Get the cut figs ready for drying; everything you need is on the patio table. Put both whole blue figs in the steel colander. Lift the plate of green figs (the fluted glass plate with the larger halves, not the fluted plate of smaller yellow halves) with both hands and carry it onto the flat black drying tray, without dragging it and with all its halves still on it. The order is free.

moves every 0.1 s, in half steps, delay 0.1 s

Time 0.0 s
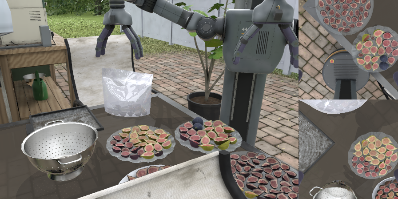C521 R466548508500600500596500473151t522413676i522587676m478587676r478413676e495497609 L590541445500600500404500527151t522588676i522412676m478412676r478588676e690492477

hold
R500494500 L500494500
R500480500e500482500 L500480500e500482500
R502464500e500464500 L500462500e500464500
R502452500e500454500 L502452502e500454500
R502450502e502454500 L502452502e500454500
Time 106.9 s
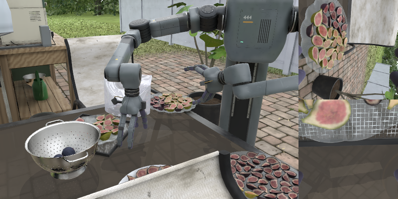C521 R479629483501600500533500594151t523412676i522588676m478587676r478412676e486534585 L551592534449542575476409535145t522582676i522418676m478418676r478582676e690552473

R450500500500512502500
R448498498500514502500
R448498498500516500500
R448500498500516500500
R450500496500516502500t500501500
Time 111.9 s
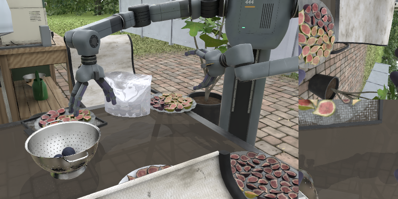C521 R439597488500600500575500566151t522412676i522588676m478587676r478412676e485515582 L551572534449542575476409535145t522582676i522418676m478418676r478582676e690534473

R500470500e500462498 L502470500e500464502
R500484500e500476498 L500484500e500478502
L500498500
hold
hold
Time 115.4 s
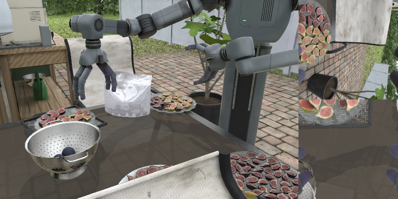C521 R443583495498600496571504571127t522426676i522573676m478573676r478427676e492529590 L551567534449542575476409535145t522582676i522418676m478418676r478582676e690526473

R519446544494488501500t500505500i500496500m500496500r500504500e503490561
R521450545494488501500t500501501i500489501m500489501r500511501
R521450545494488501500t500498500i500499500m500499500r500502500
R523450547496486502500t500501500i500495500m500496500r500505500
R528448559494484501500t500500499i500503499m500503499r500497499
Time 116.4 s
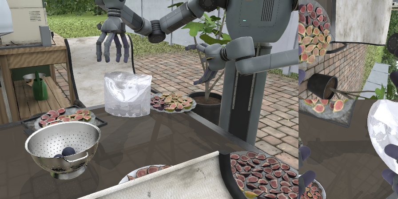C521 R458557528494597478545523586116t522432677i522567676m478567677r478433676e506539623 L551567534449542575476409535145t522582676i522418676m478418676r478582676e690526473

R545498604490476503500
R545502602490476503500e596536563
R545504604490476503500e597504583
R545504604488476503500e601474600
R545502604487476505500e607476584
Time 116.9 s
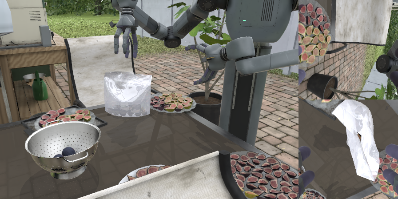C521 R470556555496594465523534591116t522432676i522568676m478568676r478432676e532550642 L551567534449542575476409535145t522582676i522418676m478418676r478582676e690526473

R543500603487478505500e609498550
R545502600488476503500e610512526
R547508598488474503500e607512514
R550526590488472503500e604512506
R555546581486470500500
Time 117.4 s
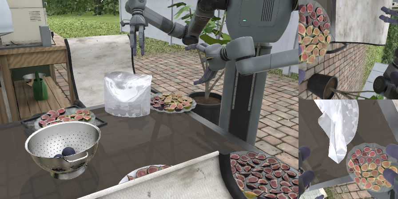C521 R483557582501589454500546589116t522432676i522568676m478568676r478432676e563549655 L551567534449542575476409535145t522582676i522418676m478418676r478582676e690526473

R556566559486468496500 L502504502
R555582534489468495500 L502514504500498500500
R553592516491468495500 L501532508500494500500
R550596506491468495500e542510483 L502546514500492500500
R542590503489468493500e520510486 L504556519500490500500
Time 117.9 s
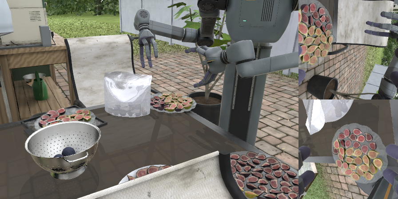C521 R498577593518582446476557579116t522432676i522568676m478568676r478432676e585551653 L552572536447542574475409534145t522582676i522418676m478418676r478582676e691528474

R530582501489466493500e497508494 L504560519500490500500
R514570500491466495500e476506499 L504562521500490500500
R502560498491466495500e457498509 L502562518500488500500
R498550500491468495500e449482522 L504560519500488500500
R498542500491472495500e451482521 L504556519500490500500
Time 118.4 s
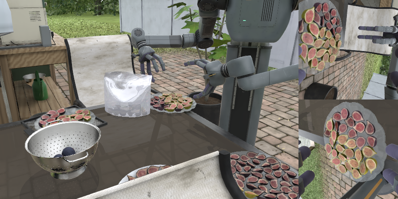C521 R505597593540574446457567561116t522432676i522568676m478568676r478432676e583553652 L552588541440542568472409531145t522582676i522418676m478418676r478582676e694536478

R498530500492480497500 L504544515498492500500
R498520500496486500500 L503532510
R500510500 L502514504500498500500
L500504502
R502500500500500500500
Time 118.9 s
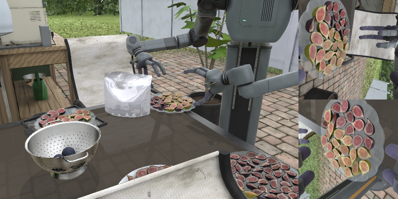C521 R504603593549571449450570551116t522432676i522568676m478568676r478432676e575551654 L553597543437542565471409530145t522582676i522418676m478418676r478582676e696542482

hold
L500500500
R500502500 L500504502
R500508498 L500508502
R502520496500500498500 L498518504
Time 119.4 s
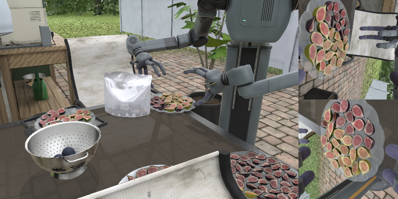C521 R505604593549571449450571551116t522432676i522568676m478568676r478432676e575551654 L553598544437542565471409530145t522582676i522418676m478418676r478582676e696542482

R506530497 L493530507
R507538495 L491540509
R507542495 L491542511
R509536493 L493536509
R511526493 L493528509
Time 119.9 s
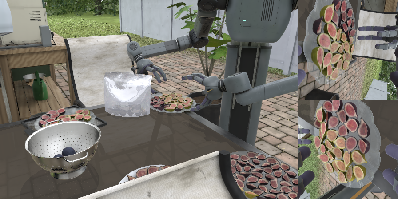C521 R506613592550570449451571550116t522432676i522568676m478568676r478432676e575552653 L551607546437542565471409530145t522582676i522418676m478418676r478582676e693548486

R511520491e511510491 L491520509
R511516489 L489516511
R510510487 L489512511
R512506487 L488508513
R513502489 L488502513
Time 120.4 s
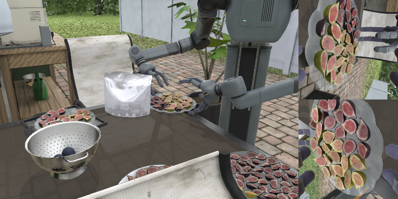C521 R509617589550571449451571551116t522432676i522568676m478568676r478432676e577554651 L548612549437542565471409530145t522582676i522418676m478418676r478582676e690551488

R513500489 L488498513
R513498487 L488498513
R516498484i500497500m500497500 L488498515i500501500
R518498482 L486496517500500502500m500502501
R516496482i500492501m500492501 L484492520m500504501
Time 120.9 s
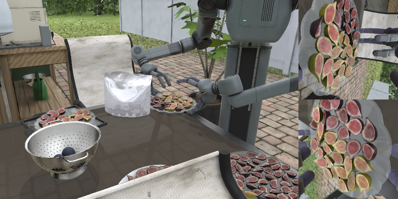C521 R512617586549572450450570552122t522432676i522574675m478574675r478432676e579554651 L545612551437544564469410531148t522582676i522415675m478415675r478582676e686551488

R513488487496500500500i500491501m500491501 L486484519502500504500i500505501m500505502
R511480491496500502500i500490501m500490501 L492474515501500506500m500506502
R511472493i500488502m500488502 L494464513i500508502m500509503e497488492
R511466493496498500500i500487502m500486502 L494462513502500504500i500508503m500510504e493484487
R507470493i500487502m500485502 L495466511i500509503m500511504e497490492
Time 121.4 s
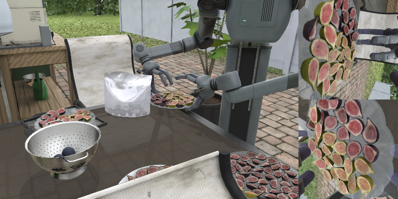C521 R514613584548572449449570551121t522432676i522573675m478574675r478432676e582553651 L543607554436544564471410532148t522582676i522415674m478413674r478582676e684549486

R505478494i500488502m500486502 L495476509m500512504
R504486496m500488502 L495482506i500508503m500511504
R504492498498500500500 Lm500511503
R504496496 Lm500511503
Ri500494501 Lm500511503
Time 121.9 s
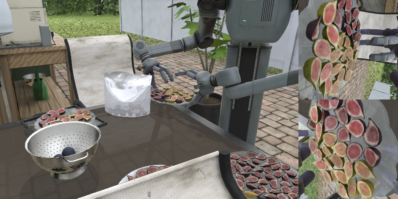C521 R514610584548571449449570550114t522432676i522566676m478566676r478432676e583552652 L543603554436543564471410532145t522582676i522418676m478417675r478582676e684546484

hold
Ri500495501m500493502 L499494506i500506502
R509496493 L502494504
R515494490i500496501 L508492501
R524492485m500493501 L517490496
R531492479i500496501e525504491 L523488491
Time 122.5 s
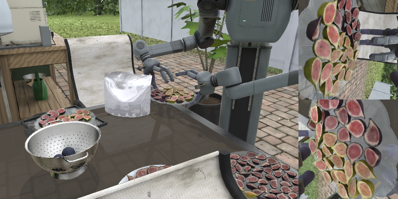C521 R515609583548571449449570550115t522432676i522567676m478567676r478432676e584552652 L544603554436544564471410532144t522582676i522419676m478418676r478582676e685546484

R541490472 L534486484i500505502
R550488467i500496501m500493501 L543486477
R561484463 L553484472
R567482457 L560482468m500509503
R572484454m500493501e554494486 L564480465
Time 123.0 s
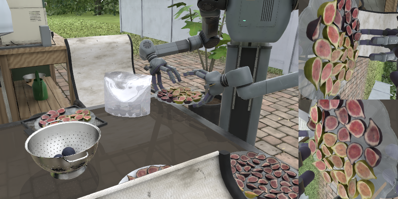C521 R526607577548571449449570550116t522432676i522568676m478568676r478432676e592552650 L555601547436544563471410532144t522582676i522419676m478419676r478582676e697543483

R570482451e554494484 L565480461i500505501
R567482445 L559480456502500502500
R559480436498498500500e518484504 L554478450
R550480427498496498500i500496501m500493501e492490513 L549478443502498502500
R543478420498494498500i500496500e480510500 L541478436502496502500i500504501
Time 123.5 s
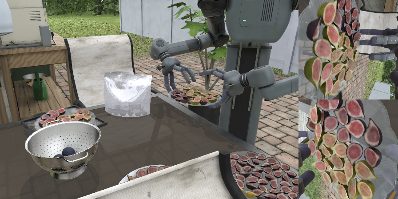C521 R543604563548571449449570550116t522432676i522568676m478568676r478432676e604549648 L572597534436544563471410532144t522582676i522419676m478419676r478582676e716537485

R532478413498492500500e470532485 L530478429502494502500
R524478408498492500500e459544475 L524478426502494502500i500504501
R518478407498492500500e449550468 L520478426502494502500m500508503
R516478407498492500500e444552462 L518476426502492502500i500503501
R512478407500492500500e439554453 L512476425502492502500
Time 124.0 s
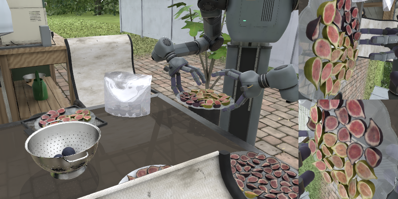C521 R550599541551571452446570546116t522432676i522568676m478568676r478432676e594557645 L581592514432544559469410531144t522582676i522419676m478418676r478582676e726532487

R506478408500492500500e432556444 L506478426502492502500
R494480409498492500500e425554435 L496478429502490502500
R482482413498490500500i500496501e413548432 L484480432502490502500
R469482422498490500500e391530446 L468482440500490502500
R458484429498492500500e373508462 L457486449500490502500m500510502
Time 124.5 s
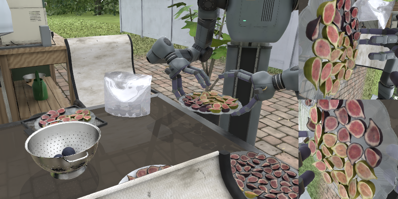C521 R549595518555571457442570541116t522432676i522568676m478569676r478432676e574571630 L582588493427543553467410527144t522582676i522419676m478418676r478582676e728529486

R447488438498492500500e378498460 L448486458502490502500
R440490445498492500500m500492501e403500447 L440486465502490502500
R435492450500492500500e415494446 L435488471500490502500
R433492454500492500500i500495501e408480455 L432490474500490502500i500503501
R432492458498492500500e416480456 L430490476500490504500i500503502m500508503
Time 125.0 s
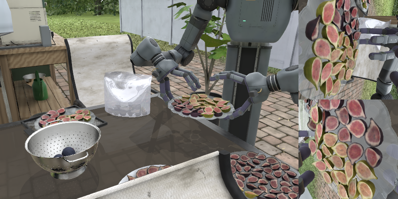C521 R534593502559571462439571536117t522432676i522569676m478568676r478432676e544572617 L569586480423543547464410525144t522582676i522418676m478419676r478582676e717530481

R432492458498492502500e434486446 L430490476500490504500
R432492458498492502500e436478446 L430490476500490502500m500508503
R432492456498492500500e425464453 L430488476500490502500
R432492458500492500500 L430490476502490502500
R430492458500492502500 L428490478502490502500i500506501
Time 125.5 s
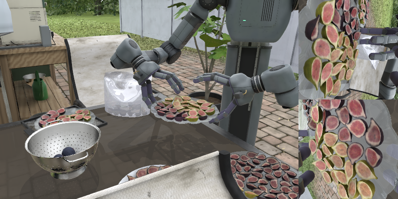C521 R514592491563570467437571531117t522432676i522569676m478568676r478432676e523565605 L551585472419543540462410522146t522582676i522417676m478418676r478582676e703532478

R430496458498492502500i500494502m500493502 L428494476500490502500
R434502460498494502500 L430498478500492504500m500508502
R437508467500494502500 L434506482500492504500
R443514471i500494501 L437512485500494502500e437508503
R448520476498498500500m500492501 L439518487500494502500
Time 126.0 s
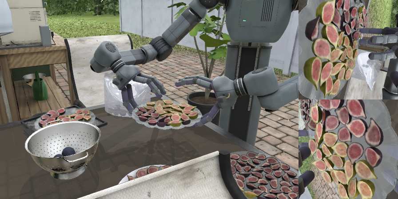C521 R495594481565571472434571526117t522432676i522569676m478569676r478432676e511557588 L533587465417543534461410519145t522582676i522418676m478419676r478582676e687534477

R452526481498498500500i500494500 L443522490
R454530483500498502500 L446528494
R455534485 L448530494500496502500
R457536487 L448534496
R459534489498500502500 L452534497
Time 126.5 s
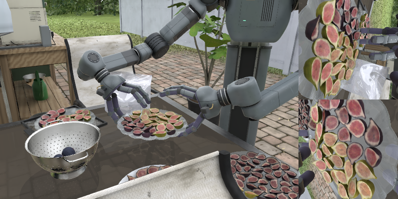C521 R481602476566570473434571524116t522432676i522567676m478568676r478432676e506551575 L520595461416543532460410518145t522582676i522418676m478418676r478582676e670538480

R465532490 L458530499
R473528491500500502500 L464524498
R485524492 L474522501500498502500
R492520495m500494501 L484520502
R500520498 L491518505m500508503
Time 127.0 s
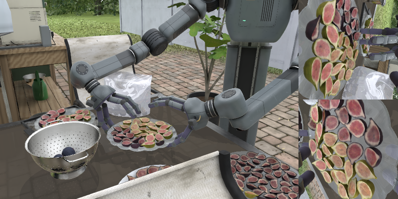C521 R472612474566570473434571524116t522432676i522567676m478568676r478432676e504545564 L510605460415543531460410518145t522582676i522418676m478418676r478582676e655542488

R502518498i500496501 L493516505
R504516498 L495512506
R504508498 L493504505i500504502
R504500496 L496498504
hold
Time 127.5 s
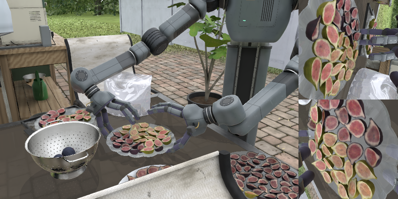C521 R471618474566571473433571524116t522432676i522568676m478568676r478432676e505544561 L510611459415543531460410518145t522582676i522418676m478418676r478582676e651544491

hold
R504494498
R504496498500500502500i500496501 L493494505500500500500i500505501
R504496498502500504500 L493494505498500496500
R504498496505500509500 L491494507499500492500
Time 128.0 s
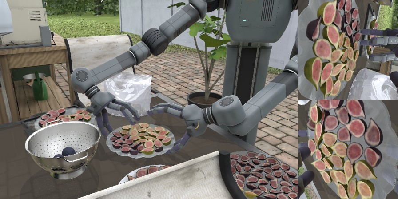C521 R471618474565572474433570524117t522432676i522568676m478568676r478432676e505544561 L510611459416545530459411518144t522582676i522419676m478418676r478582676e651544491

R504500496506500515500m500495501 L491496505497500488500
R504500496508500517500e506516519 L489500505496500481500
R502502498510500517500 L489502505494500479500i500503501
R500502498510500519500m500496500 L492500501494500481500i500502501
R500502500508500519500i500498500m500497500 L496500500494500481500m500505501
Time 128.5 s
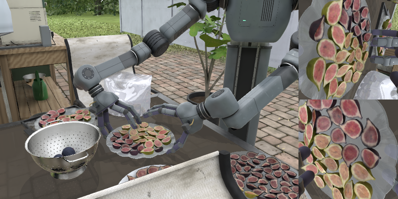C521 R471620474555581480424558529114t522432676i522565677m478566676r478432676e506547564 L508613460423558529446418521143t522582676i522420677m478421677r478582676e647539490

R500502502506500517500 L500500502494500483500i500501500
R498500502504500515500i500501500m500499500 L502500500494500485500m500503500
R494498503m500500499 L504498500497500490500m500502500
R491498505501500506500i500501500m500501500 L508496497499500494500i500501500m500502500
R489498505 L513498495498500496500i500501500m500501500
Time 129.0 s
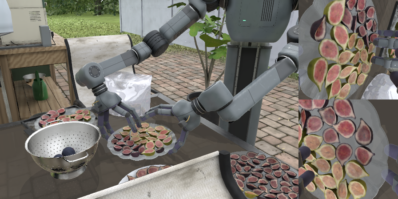C521 R470621474546587483418549531114t522432676i522566677m478566676r478432676e505548568 L508614460430567526437426524143t522582676i522420676m478421677r478582676e643534489

R491498505i500501499 L513496495i500501500
R489498505m500501500 L512496497i500499500m500501500
R489500505m500502500 L510498497
R489500505i500501500 L511498495m500501501
R487498505 L513496495
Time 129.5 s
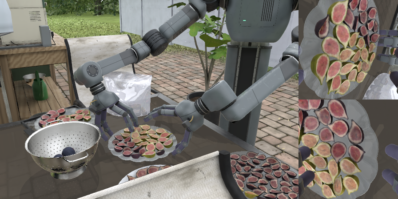C521 R467621475544588484417547531116t522432676i522567676m478567676r478432676e504546568 L511615459431568526436427524145t522582676i522418676m478418675r478582676e646533486

R481494508 L521494492
R475490509 L529490491m500503501
R477474509 L527476491m500500499
R483456506 L519458492m500499499
R487440505 L519440494e538458468
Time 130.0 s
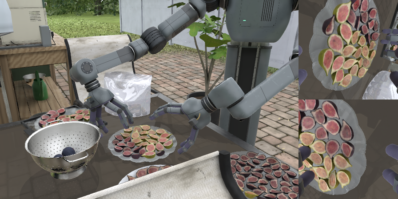C521 R462617477544588484417547531116t522432676i522568676m478568676r478432676e503544567 L517610456432568525436427524145t522582676i522418676m478420676r478582676e653530482

R487430505 L525430493e542450464
R491420505 L536422488m500499500e550446465
R496414504 L544416485
R496410502e487482505 L550408482
R496408502e488482501 L552408482
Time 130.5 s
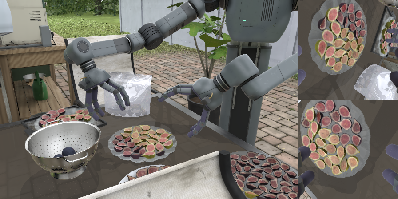C521 R459597479543589484417546531116t522432676i522568676m478568676r478432676e499539571 L526590453432568525436427524145t522582676i522418676m478418676r478582676e665517472

R496412502e486478498 L550412482
R496422502 L544420483
R496434502 L536434486
R496448502e486472502 L529450489
R498468502e485474504 L519466492
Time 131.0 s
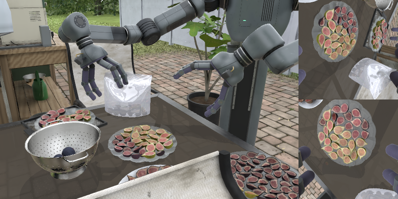C521 R458576479544588483417547531116t522432676i522568676m478568676r478432676e495534571 L537569449432568525436427524145t522582676i522418676m478418676r478582676e680504468

R498480500e491482505 L510480497
R500492500 L504490498
hold
hold
hold
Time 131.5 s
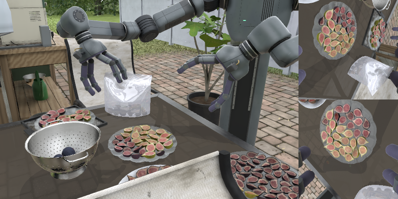C521 R457572479544588484417547531116t522432676i522568676m478568676r478432676e493530572 L540565448432568526436427524145t522582676i522418676m478418676r478582676e683501467

hold
hold
hold
hold
hold
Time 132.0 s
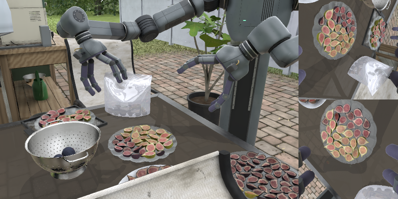C521 R457572479544588484417547531116t522432676i522568676m478568676r478432676e493530572 L540565448432568526436427524145t522582676i522418676m478418676r478582676e683501467

hold
hold
hold
hold
hold
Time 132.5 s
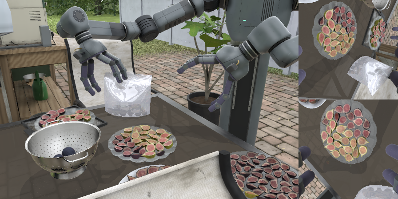C521 R457572479544588484417547531116t522432676i522568676m478568676r478432676e493530572 L540565448432568526436427524145t522582676i522418676m478418676r478582676e683501467

done
